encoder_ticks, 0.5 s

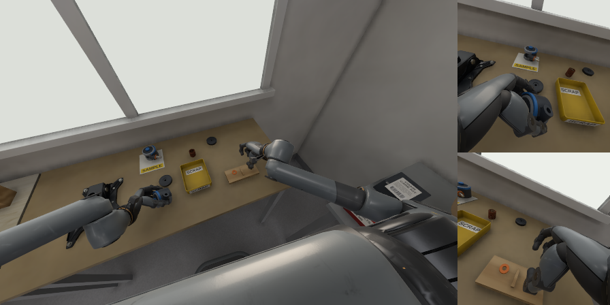R joints -1 59 -32 124 20 -46 60, 503 -205 94, 7 27 -96, 100 2 8, 23, tips 17 19 108, 26 74 109, 6 44 75, -13 40 67. L joints 25 85 -61 127 -163 31 -46, 431 174 73, 17 -68 -72, -87 -45 22, 51, tips 17 -9 124, 27 -86 125, 6 -67 124, -15 -73 121. Torso joints 716. Base. Camera 123 -20 664, 60 -17 -78, -27 -96 0
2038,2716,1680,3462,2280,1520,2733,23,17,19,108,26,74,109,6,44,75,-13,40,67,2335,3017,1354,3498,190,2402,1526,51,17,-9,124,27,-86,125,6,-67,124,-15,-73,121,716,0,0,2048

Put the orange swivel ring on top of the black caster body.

2161,2691,1569,3428,2332,1471,2629,23,17,19,107,27,74,109,6,44,76,-13,40,67,1963,2909,1679,3424,170,2173,1377,36,19,-36,120,26,-72,124,6,-59,122,-15,-70,120,716,0,0,2048
